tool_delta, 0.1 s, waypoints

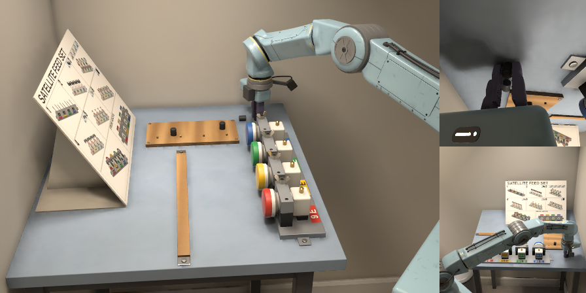R 104 677 1359, 0 100 0, 44 0 -90, 15. Base. Camera 692, 0 49 87, 100 1 0

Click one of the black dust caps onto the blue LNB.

R499505451500499500486 B500500500
